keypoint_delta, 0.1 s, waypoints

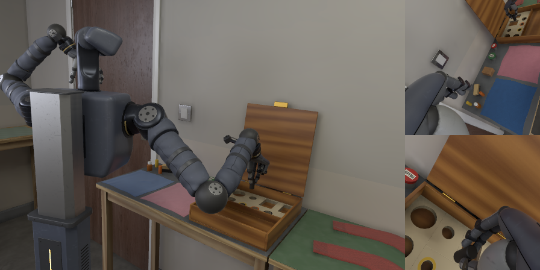R 231 432 1141, 0 100 0, 58 0 82, 12, tips 15 31 125, 25 58 126, 6 59 125, -10 43 56, -22 42 50. L -502 81 1306, 4 100 -2, -97 3 -26, 96, tips 15 12 123, 21 -106 124, 4 -106 125, -13 -107 122, -28 -104 102. Base. Camera 564, 1 22 98, 100 -6 0

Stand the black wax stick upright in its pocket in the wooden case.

R550510451507500508493500488t502512497i498493498m500495498r500499500l501499501 L500501500
